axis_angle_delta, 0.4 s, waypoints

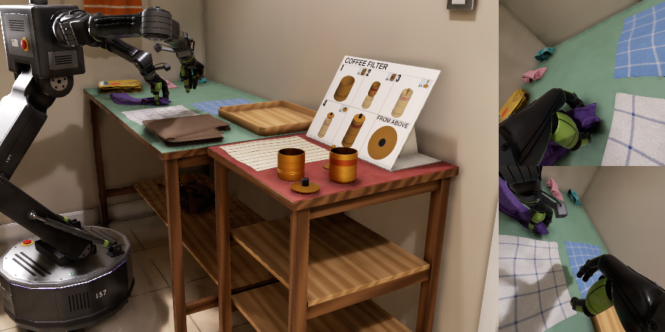R 463 -280 895, 7 5 -100, 87 49 8, 39, tips 15 20 125, 24 74 126, 6 74 125, -10 41 66, -21 39 59. L 515 -15 794, 1 0 -100, -91 -42 -1, 41, tips 16 -24 123, 23 -76 125, 6 -83 124, -10 -40 64, -21 -39 57. Base. Camera -856 -1862 1243, 69 66 -31, 69 -72 -1

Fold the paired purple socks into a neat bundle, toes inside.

right position: 0.1 0.1 0.0; rotation: -0.58 0.81 -0.01 0.6; gripper: 3.9; thumb: 0.0 0.0 0.0; index: 0.0 0.0 0.0; middle: 0.0 0.0 0.0; ring: 0.0 0.0 0.0; little: 0.0 0.0 0.0
left position: 0.0 0.1 -0.4; rotation: 0.86 -0.42 0.27 0.3; gripper: 0.0; thumb: 0.2 -2.6 -0.7; index: -0.1 2.0 -0.3; middle: 0.0 1.9 -0.3; ring: 0.0 0.0 -0.5; little: 0.1 0.0 -0.3
base: 0.0 0.0 0.0
